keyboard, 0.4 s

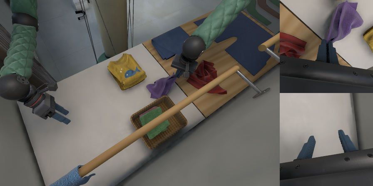R -287 607 162, 53 81 -25, 46 -53 -71, 59. L 240 635 408, -1 100 0, -92 -1 40, 3. Base. Camera 798, 5 91 42, 100 -5 0

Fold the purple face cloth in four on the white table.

L> a11 r51 s1 k1 e4 l2 x1
